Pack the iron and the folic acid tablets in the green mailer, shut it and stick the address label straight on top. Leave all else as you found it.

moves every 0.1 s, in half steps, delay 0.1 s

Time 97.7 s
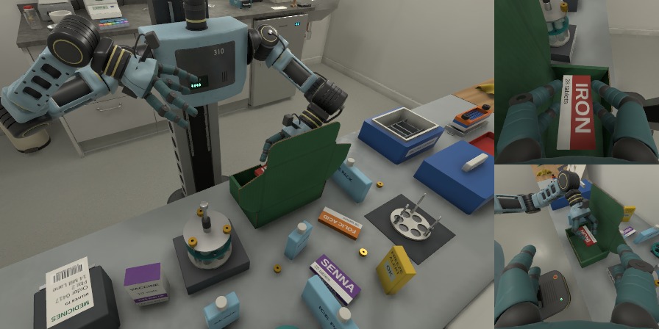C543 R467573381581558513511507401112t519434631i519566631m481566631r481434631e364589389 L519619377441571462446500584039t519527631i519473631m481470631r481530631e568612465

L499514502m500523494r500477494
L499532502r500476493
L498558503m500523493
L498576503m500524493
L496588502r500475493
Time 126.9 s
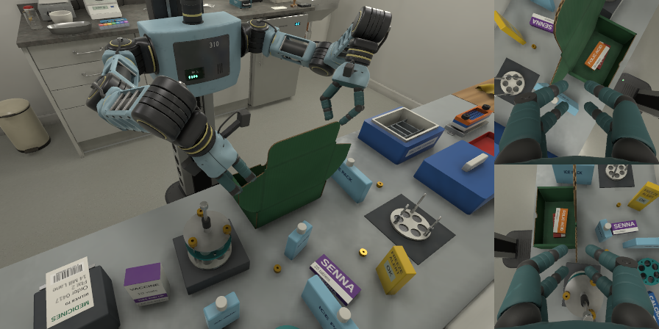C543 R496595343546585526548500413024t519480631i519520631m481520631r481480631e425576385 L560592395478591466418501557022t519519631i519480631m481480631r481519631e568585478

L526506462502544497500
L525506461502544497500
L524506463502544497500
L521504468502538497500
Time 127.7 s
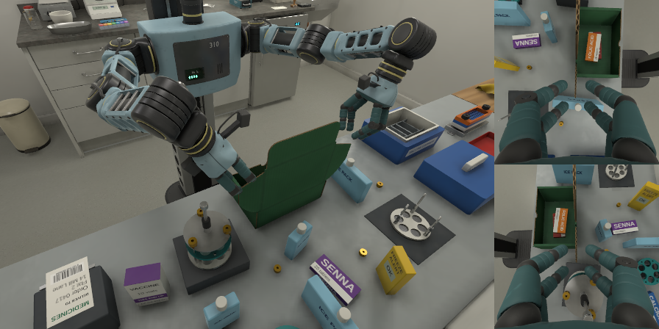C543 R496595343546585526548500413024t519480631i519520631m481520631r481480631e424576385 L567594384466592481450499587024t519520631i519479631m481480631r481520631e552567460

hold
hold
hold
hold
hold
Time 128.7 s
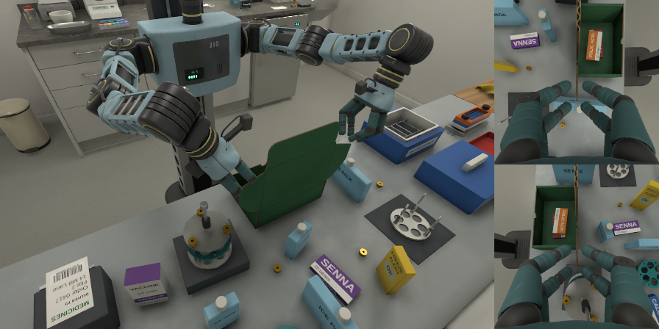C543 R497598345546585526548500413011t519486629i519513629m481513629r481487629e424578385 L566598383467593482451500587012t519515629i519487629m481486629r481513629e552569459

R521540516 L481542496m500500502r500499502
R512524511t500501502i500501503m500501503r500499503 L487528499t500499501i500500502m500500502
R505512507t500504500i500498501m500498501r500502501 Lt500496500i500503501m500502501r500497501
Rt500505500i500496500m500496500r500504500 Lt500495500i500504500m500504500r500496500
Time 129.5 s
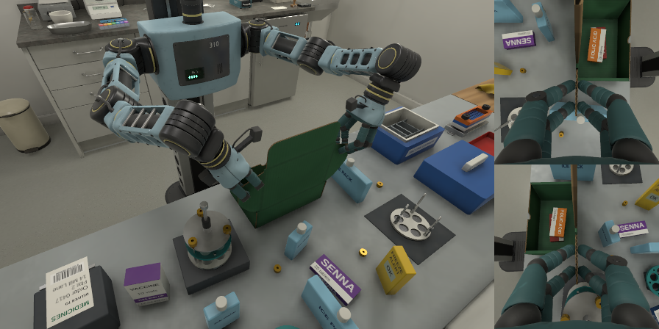C543 R501606347546585525548500412001t519492631i519508631m481509632r481492631e424583385 L564606382467593481451500587001t519509631i519492631m481491631r481508632e554576460

R498500508500514500500t500511494i500482490m500482490r500517491 L494500506500486500500t500494497i500511494m500510495r500489494
R496500511500524500500t500515491i500476485m500476485r500522486 L492500509500474500500t500489493i500520489m500518490r500480489
R494498515500534500500i500477486 L489500515500464500500t500485492i500524486m500523487r500476486
R494498519500542500500i500478487m500477487 L487498518500458500500
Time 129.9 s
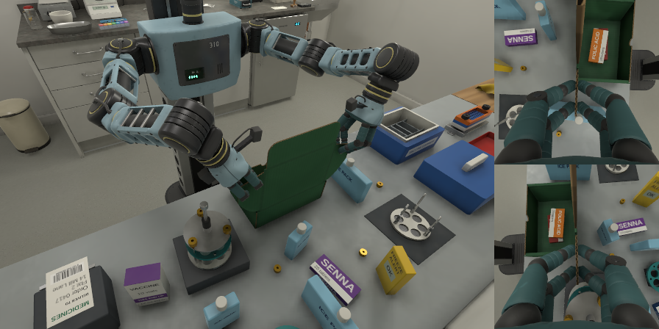C543 R501606348548585522542500409000t519493630i519507631m481507631r481494631e421585384 L563606382468593479446500584000t519507631i519493631m481492631r481506631e556579462

R494498519500546500500t500514493r500520488 L487498518500454500500r500478488e530532536
R495498520500546500500m500478487 L487498515499454502500i500522488e526524531
R497498521500546500500 L485500514501452503500t500486493r500479488
R497500521501548498500 L486500513499452502500
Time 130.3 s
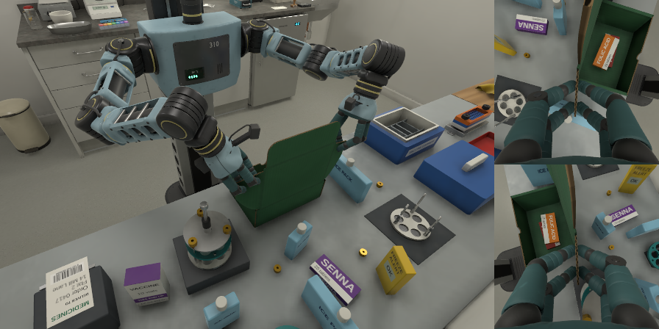C543 R500606350552585509518500402000t519493630i519506630m481508631r481494630e413589384 L562606384475593472426501568000t518507630i519494630m481492631r481505630e562585469

R500500521501548498500 L484500512499452502500
R501500519501548498500 L483498509499452502500
R502498520498548499500 L483498509499452502500
R503500523498548499500 L481500510499452502500
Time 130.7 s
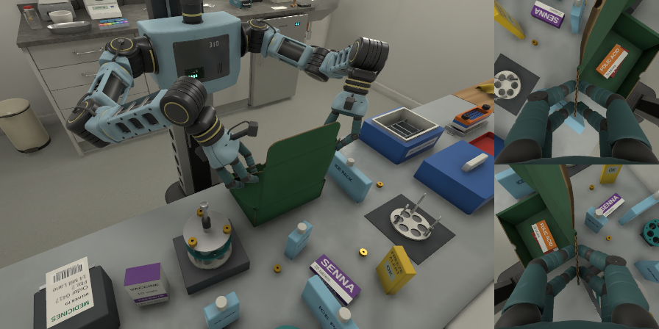C543 R500606353553585495490500400000t518493630i519507630m481508631r481495630e408591384 L560606386483593466411500545000t518507630i519494631m481492631r481505630e565589473

R503500523498546496500 L480500511496452500500
R504500525496546495500 L480500511494452499500
R503502527494546494500 L477502512492452498500
R503504527492546493500e505516503 L477502512492454498500
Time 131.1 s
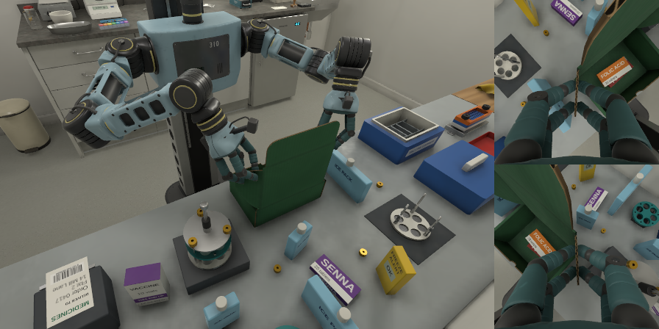C543 R500606356550584479464499407000t518493630i519507630m481508631r481495630e406592384 L557606387494592461402501518000t518507630i519494631m481492631r481505630e566591476

R503504527492546491500 L475504511489454498500
R506504526492546491500 L475504511488454498500e502512508
R506504526490546490500 L475504511487454499500e501508505
R506506526490546490500 L475506511485454498500
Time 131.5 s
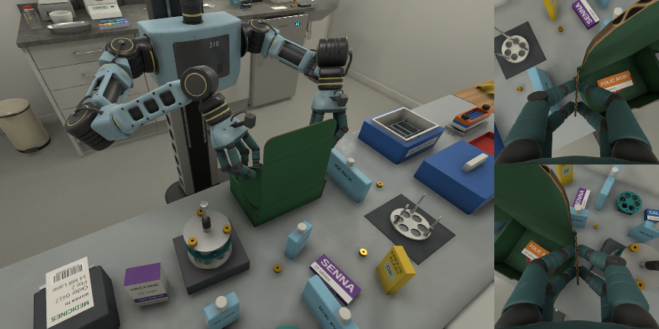C543 R501606359546580463440497420000t518493630i519507631m481508631r481494630e406594385 L554606388507590456400503491000t518507630i519494631m481492631r481505630e566594477

R506508526489544487500 L475506511484456500500
R505510528487544486500 L475508511480456498500
R504512530486542485500 L474510513479458497500
R500516532480536482500e514512503 L474516517473464494500
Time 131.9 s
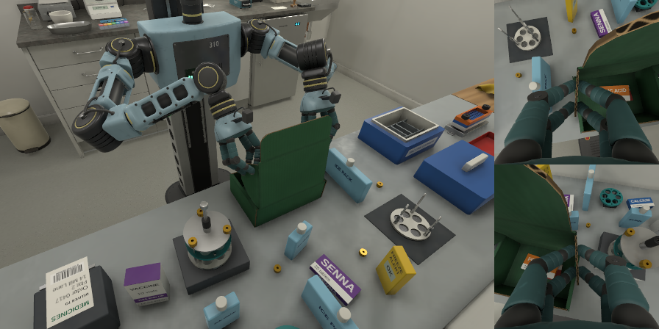C543 R501608363540575447421498438000t518493630i519507631m481508631r481494630e409596385 L550607390520585452406502465000t518507630i519494631m481492631r481505630e566596478

R494522534473528478500e499506502 L475520523468470491500
R489530535467518477500e479500500 L477526528462480485500i500522487m500523486
R486534536463508476500e471490497 L477530533460490482500t500490495i500517491m500518491r500484492
R488536537460502477500e477440487 L479534532459498479500t500496498i500506497m500506497r500494497
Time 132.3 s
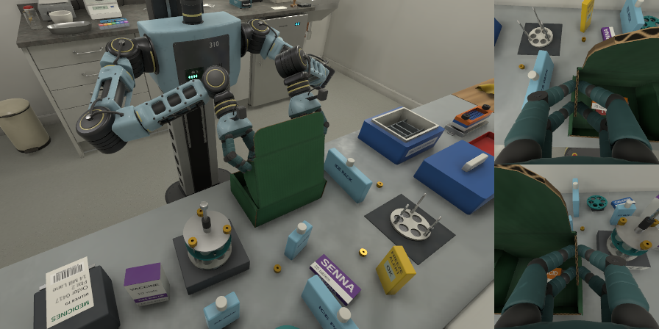C543 R501610368537562431411501454000t519493630i519507630m481508631r481494630e410597386 L546610393534575443415498447000t518507630i519494631m481492630r481505630e566601482

R491538536461496480500e502366480 L482536531462502478500t500501500i500499500m500499500r500501500
R490540533463494481500e545296489 L484536528464504479500t500503500i500497500m500497500r500503500e499550562
R484544523463496484500e600270518 L485538526465504477500t500506501i500497500m500495500r500505500e492558562
R478538510468500488500e622306545 L489534524468504479500t500510501i500493499m500491500r500511500e485556558
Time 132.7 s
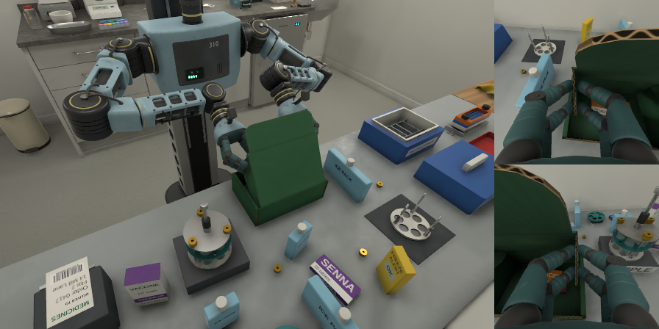C543 R500616375545539420412503453000t519494630i519507631m481507630r481494630e409580383 L544616398543555429415497447003t518507630i519488632m481490631r481507631e568608492

R478528499473502491500e617368553 L491528520475504483500i500494498m500490500e487544548
R483514493482502495500e577430542 L493518512484502488500m500492499r500507500e489528531
R491506492 Li500498499m500495499e494514515
R494502494497502501500 Lt500501500i500501500m500501500
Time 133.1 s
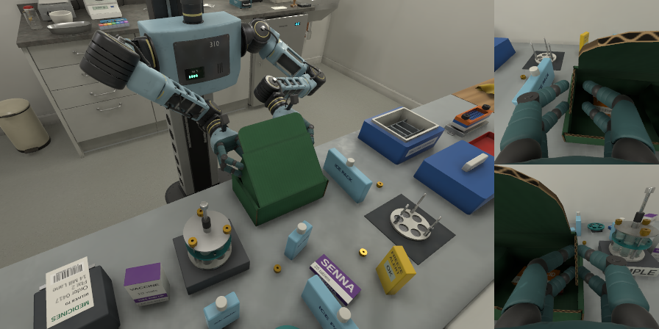C543 R497621377548522415413502451000t519494630i519507630m481507630r481494630e428555390 L542621401546539420414498449019t518517631i519481631m481480631r481517631e566616501

Lm500503500
R498500496
hold
hold
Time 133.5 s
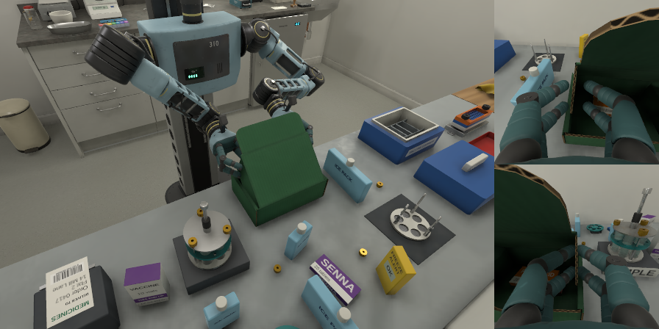C543 R496621376548521415413502451000t519494630i519507630m481507630r481494630e429554391 L542621401546537420414498449020t518518631i519482631m481481631r481518631e565616501

hold
hold
L497500498
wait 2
L497498501
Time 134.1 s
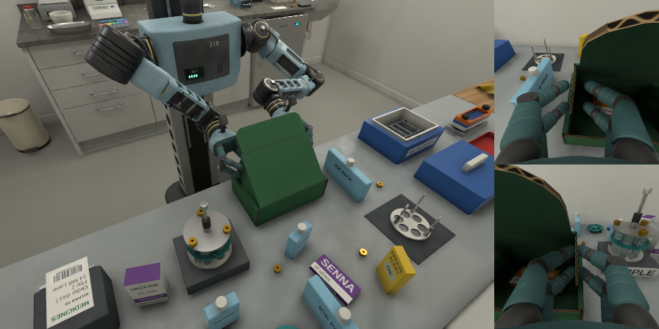C543 R496621376548521415413502451000t519494630i519507630m481507630r481494630e429553391 L542621401546537420414498449019t518518631i519482631m481481631r481518631e565617501

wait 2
L491494511506502501500e496508502
L488486525513504505500e493512505
L491476541524508511500
L502470549531512513500
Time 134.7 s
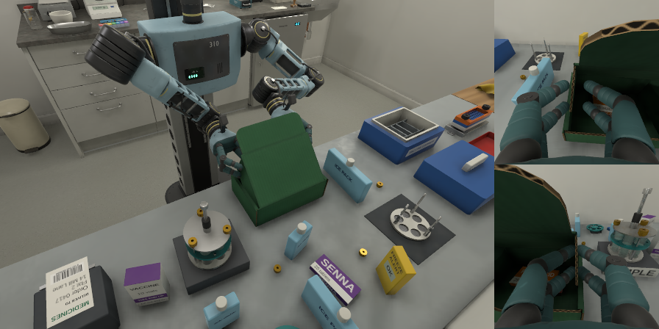C543 R497621376548521415413502451000t519494630i519507630m481507630r481494630e429554391 L541620402545540420413499450019t518518631i519482631m481481631r481518631e565617501

L525470549536516514500
L546470545538522515500t500495500i500505500m500504500r500495500
L557466537539526513500
L555460529535530511500t500495500
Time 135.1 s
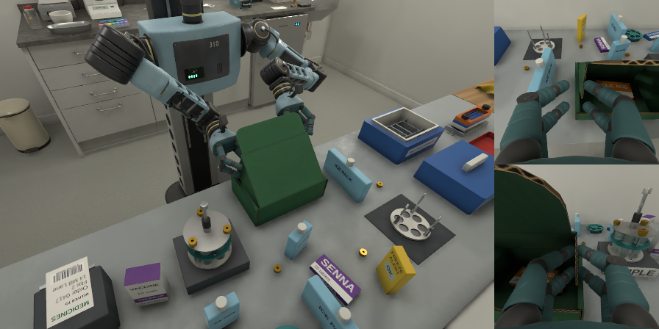C543 R496621376548521415413502451000t519494630i519507630m481507630r481494630e429554391 L543616410535558426409500457018t518517631i519483631m481482631r481517631e569612506

L541454517530536508500t500495500i500505500m500504500r500495500
L528448504522540506500t500495500i500505500m500504500r500495500
L514444496517544503500t500495500m500504500
L506442490513546501500t500495500i500505500m500504500r500495500
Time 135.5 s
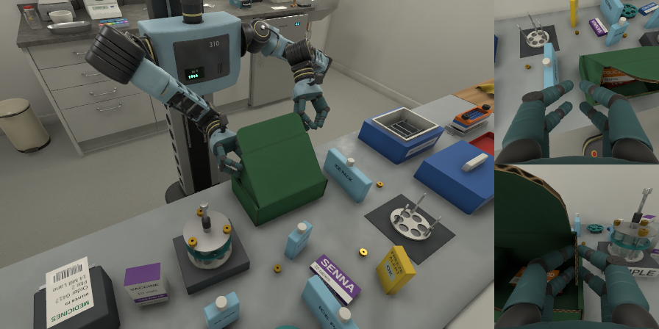C543 R497621376548521415413502451000t519493630i519507630m481507630r481494630e429554391 L551610414517572433403501476005t518510631i519489631m481487631r481511631e573603511

L502442488512548500500t500495500i500505500m500504500r500495500
L502442485512548500500i500505500m500504500r500495500
L500442484510548499500m500504500
L500442484510548499500m500504500
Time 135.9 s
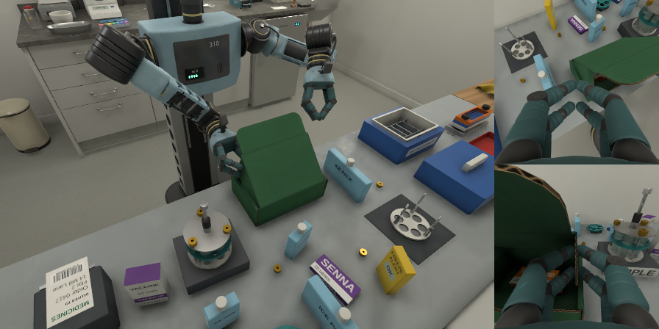C543 R497621376548521415413502451000t519493630i519507630m481507630r481494630e429554391 L552600412499578437400501503000t518506632i519492632m481491631r481506631e575599507

Rt500513493 L494446483510548499500i500502499m500503500r500499500
L486452480510548499500t500495498i500507497m500505498r500494498
L471462474508548498500r500494497
L456474468505548499500
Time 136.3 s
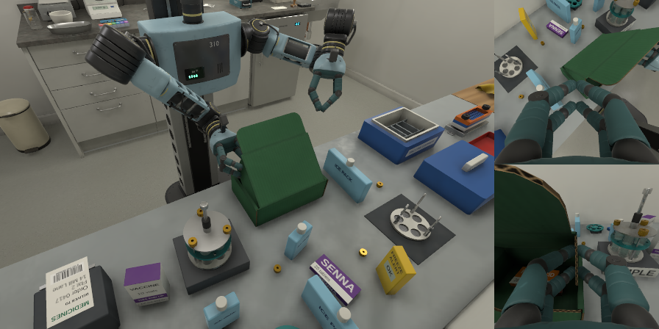C543 R497621376548521415413502452000t519493630i519507630m481507630r481494630e429554391 L552591410482581444405500531000t518506632i519493632m481492631r481506632e574595497

L436488463504548498500m500504498
L420498459501548498500i500507497
L409506454501548498500
L403510451501548498500t500496498
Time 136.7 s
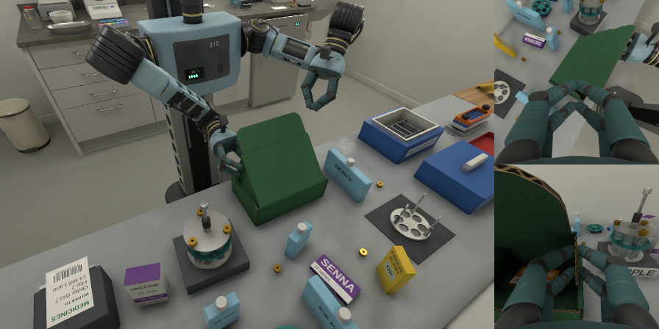C543 R497621376548521415413502452000t519493630i519507630m481507630r481494630e429553391 L543588404468583454418500557000t518505632i519493632m481492631r481505631e571592485

L402514450501548498500
L402514453500546500500i500506497m500504498
L408516459500542500500t500497498
L418516469498538499500
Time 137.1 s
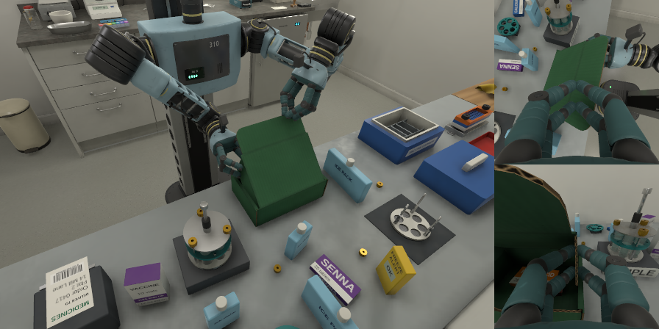C543 R496621376548521415413502452000t519493630i519507630m481507630r481494630e429553391 L527590395457584466437500577000t518505631i519493632m481492631r481505631e564591473

L438528492498526499500
L458538517m500504498r500496498
Rt500513494r500521487 L473550531e513536526
L483554534i500505497
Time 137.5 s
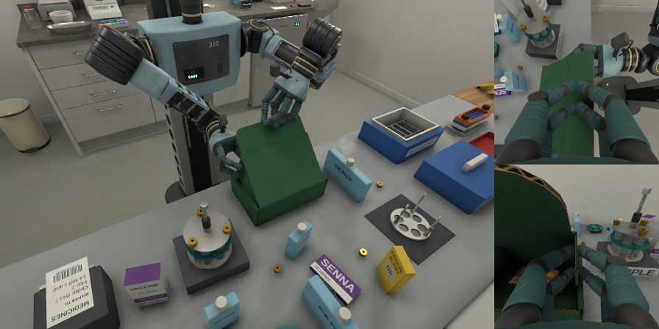C543 R496621376548521415413502452000t519493630i519507630m481507630r481494630e429553391 L515595392452584473451500587000t518506631i519493631m481492631r481505631e559593467

L487554527t500497498m500504498
L492550518i500505498m500504498
L497524505t500498499i500505498
L505492491i500504498r500499500
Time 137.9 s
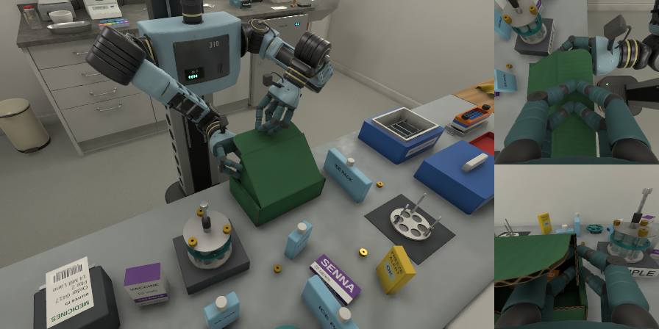C543 R496622376548520414413501451000t518493630i519506630m481507631r481494630e430554391 L512603397452584473451501587000t518506631i519493631m481490631r481502629e561598472

L514460471r500499499
L525446452
L535468428
L544504412
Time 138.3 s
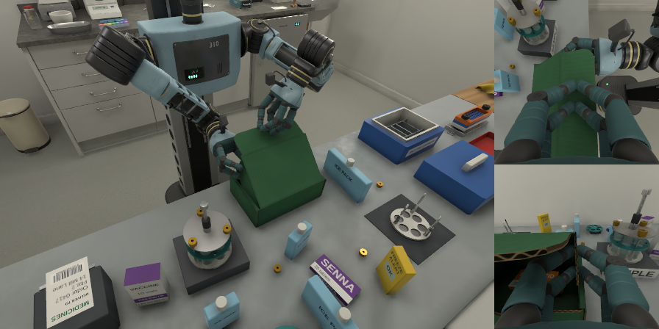C543 R496621376547520414412501452000t518493630i519506630m481507630r481494630e430554391 L514599393452584473452500588000t518506631i519493631m481491631r481504630e560595469

L546538404
L547554407
L540562419
L534568432
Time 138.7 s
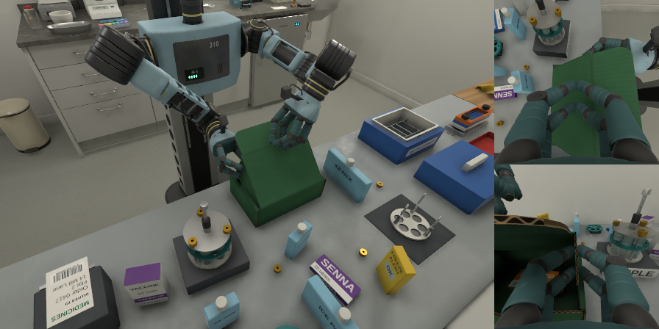C543 R496621376547521414412501452000t519493630i519506630m481507630r481494630e429553391 L522602378451583474452499588000t518506631i519493631m481491631r481504630e553590461

L528570442
L526572450
L521564459
L516552468
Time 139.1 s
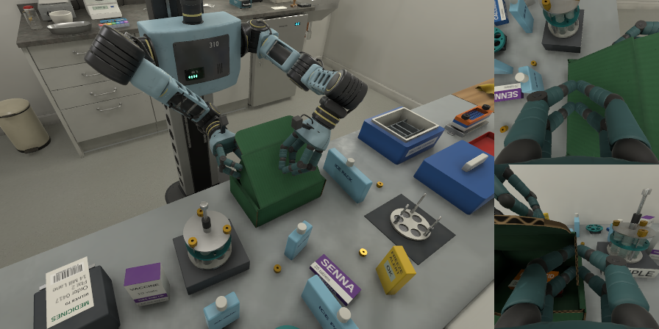C543 R496621376547521414412501452000t519493630i519506630m481507630r481494630e429553391 L527614367451583474452499588000t518506631i519493631m481491631r481504630e547588455

L511530481
L505514491
hold
hold
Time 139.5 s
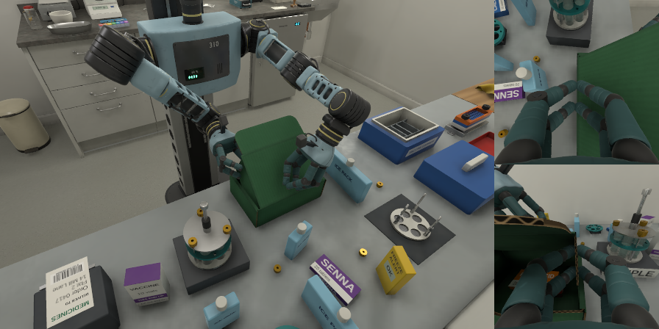C543 R496621376547521414412501452000t519493630i519506630m481507630r481494630e429553391 L530621363452584474452500588000t518506631i519493631m481491631r481504630e541586452

Lt500498498
Lt500498498i500503498
Lt500498499r500497499
hold
L499498506
Lt500498499
Ri500479488m500477486r500520488
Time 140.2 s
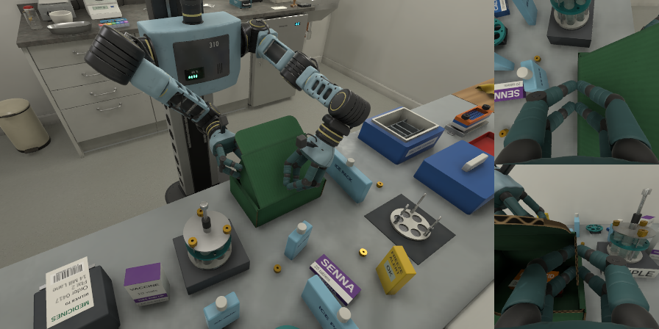C543 R496621376547521414412501452000t519493630i519506630m481507630r481494630e429553391 L530621363452584473451500587000t518506630i519493630m481491631r481504630e541586452

L499500506
hold
hold
hold
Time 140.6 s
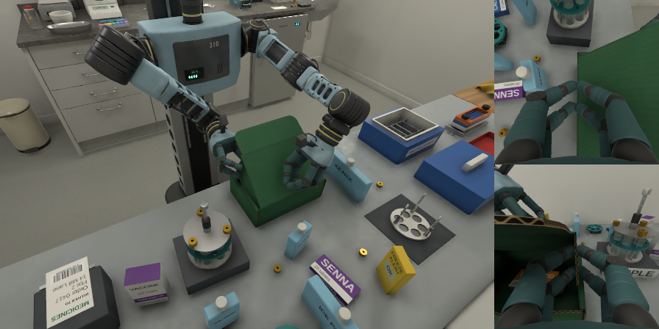C543 R496621376547521414412501452000t519493630i519506630m481507630r481494630e429553391 L530621363452584473451500587000t518506630i519493630m481491631r481504630e542586452

Rt500507497i500489495m500488494r500511495 L498504508500498500500
Rt500499500i500499500m500501500r500501500 L495510513500496500500
Rt500498500i500502500m500502500r500498500 L492516518500494500500
Rt500496500i500504500m500504500r500496500 L491518520500494500500
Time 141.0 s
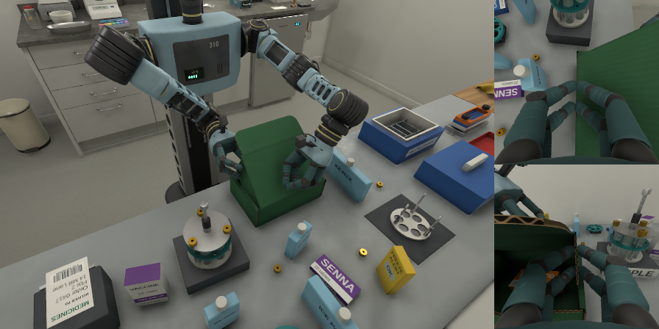C543 R496621376547521414412501452000t519492631i519507631m481509631r481493631e429553391 L530622364453584472450500587000t518506630i519493630m481491631r481504630e543588453

Rt500491500i500509500m500508500r500490500
R498498503t500491500i500510500m500509500r500489500
R491494516505500503500t500494500i500508500m500506500r500492500 L497502505
R483490529510502506500i500504500
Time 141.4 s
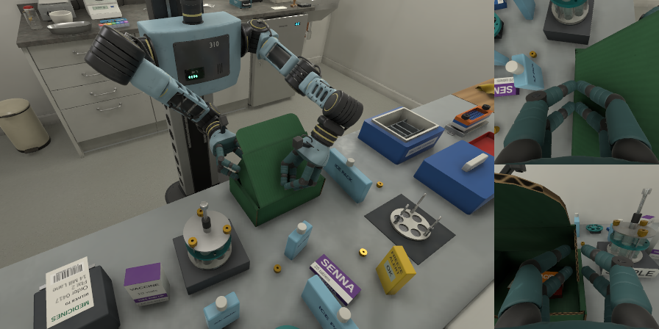C543 R496621376547521414412501452016t519483631i519516631m481516631r481484631e429553391 L529624366453584472448500585000t518506630i519493630m481491631r481504630e546593456

R470486536517502510500
R462486531524502514500 Lr500498499
R450486511532502516500
R442488488537502519500
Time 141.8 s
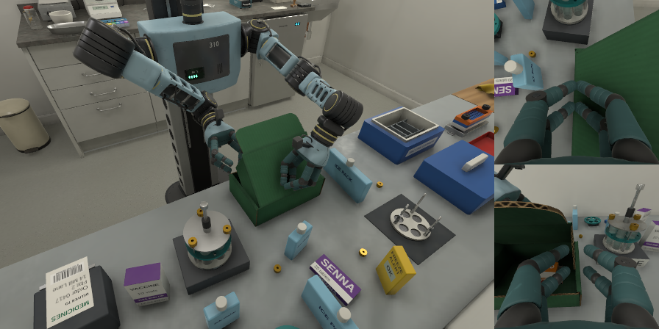C543 R491620381545533417412500453019t519482631i519518631m481518631r481482631e425550391 L529624366453584472448500586000t518506630i519493630m481491631r481504630e546593456

R437488473541502521500
R436488470540498523500t500504500i500496500m500496500r500504500
R443486474535490523500e362504515
R452486484532480521500m500496500e364526516
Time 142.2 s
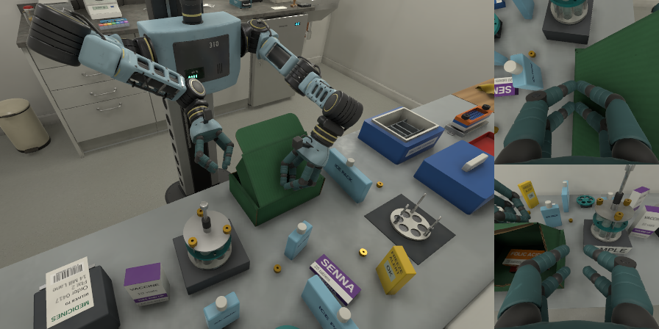C543 R481618376539556427412500453016t519484631i519517631m481516631r481483631e405544392 L529624366453584472448500586000t518506630i519493630m481491631r481504630e546593456

R466486492525468517500t500504500i500496500m500496500r500504500e374546515
R475486499518460513500i500496500m500496500e390550520
R482488503512456511500t500504500i500496500m500496500r500504500e406556520
R484488504510456510500t500504500i500496500m500496500r500504500e419556520
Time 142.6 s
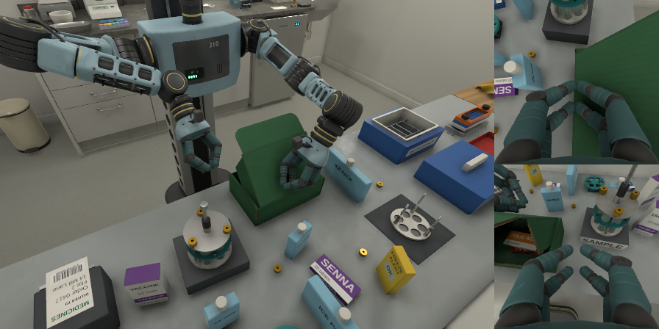C543 R475616375544569443422499438007t519488631i519512631m481512631r481487631e382550394 L529624366453584472448500586000t518506630i519493630m481491631r481504630e546593456

R486488504510456510500i500496500m500496500e433552520
R486488504510454510500t500504500i500496500m500496500r500504500e445550519
R490488513509454508500t500504500i500496500m500496500r500504500e456546516
R494486522506452506500i500496500m500496500e469538514
